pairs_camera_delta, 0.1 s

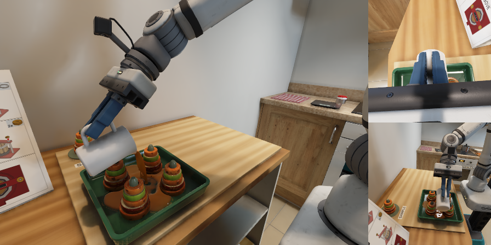R -158 12 302, -55 82 -18, -65 -28 70, 8. Base. Camera 306, 4 -94 -34

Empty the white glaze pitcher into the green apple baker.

position x=+5 y=-8 z=+2 rotation rx=-3.6 ry=-1.4 rz=+3.4 grip=-7 | base forward=+0 left=+0 turn_left=+0.0
